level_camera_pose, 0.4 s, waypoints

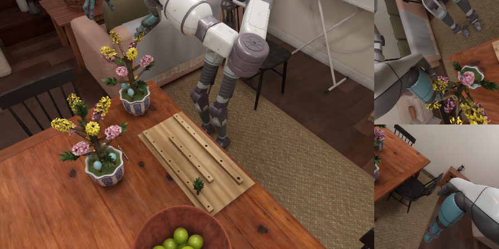R -495 752 1497, 0 100 0, -75 0 -66, 119, tips 21 -14 152, 30 130 154, 6 130 155. L -216 664 1121, -67 71 -20, -27 -48 -83, 21, tips 22 -29 153, 22 -86 155, 9 -54 84. Base. Camera 1866, -1 76 65, 100 1 0
R376688624500600500425500434119t500500500i500500500m500500500 L446666530433571480473452417021t500500500i500500500m500500500 B500500500

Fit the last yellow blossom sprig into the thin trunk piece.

L444670529434572480474452416006t500496499i500504499m500501501
